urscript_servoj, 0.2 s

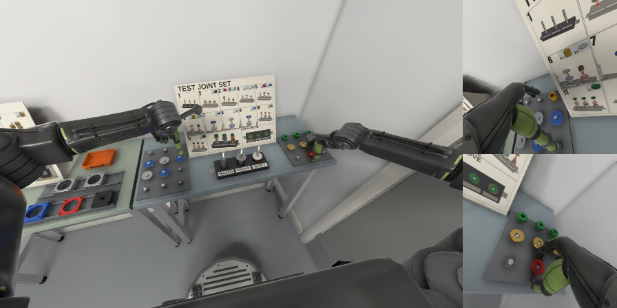R joints 76 79 -92 104 52 -50 56, 484 -440 828, 0 -1 -100, 96 -27 0, 44, tips 15 18 124, 24 77 126, 6 76 125, -10 40 66, -21 39 60. L joints 91 29 -97 94 54 -88 97, 567 131 900, 0 0 -100, -88 -48 0, 96, tips 15 12 123, 23 -104 125, 6 -107 125, -10 -40 66, -22 -39 59. Torso joints 365. Base. Head -10 48. Camera 100 -16 1332, 66 -11 -75, -17 -98 0
servoj([1.3187, 1.3864, -1.6054, 1.8160, 0.9030, -0.8764, 0.9780]) # right
rq_move(139) # right
set_thumb([0.015, 0.018, 0.124]) # right
set_index([0.024, 0.077, 0.126]) # right
set_middle([0.006, 0.076, 0.125]) # right
set_ring([-0.010, 0.040, 0.066]) # right
set_little([-0.021, 0.039, 0.060]) # right
servoj([1.5944, 0.4981, -1.6892, 1.6482, 0.9355, -1.5276, 1.7006]) # left
rq_move(0) # left
set_thumb([0.015, 0.012, 0.123]) # left
set_index([0.023, -0.104, 0.125]) # left
set_middle([0.006, -0.107, 0.125]) # left
set_ring([-0.010, -0.040, 0.066]) # left
set_little([-0.022, -0.039, 0.059]) # left
set_torso([0.365])
set_base([0.000, 0.000, 0.0000])
set_head([-0.1743, 0.8391])

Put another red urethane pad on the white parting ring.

servoj([1.3176, 1.3859, -1.6052, 1.8085, 0.9069, -0.8714, 0.9713]) # right
rq_move(162) # right
set_thumb([0.015, 0.022, 0.125]) # right
set_index([0.024, 0.071, 0.126]) # right
set_middle([0.006, 0.072, 0.126]) # right
set_little([-0.021, 0.039, 0.059]) # right
rq_move(49) # left
set_thumb([0.015, -0.002, 0.125]) # left
set_index([0.024, -0.092, 0.126]) # left
set_middle([0.006, -0.095, 0.125]) # left
set_ring([-0.010, -0.040, 0.065]) # left
set_little([-0.021, -0.039, 0.058]) # left
set_base([0.000, 0.000, -0.0001])
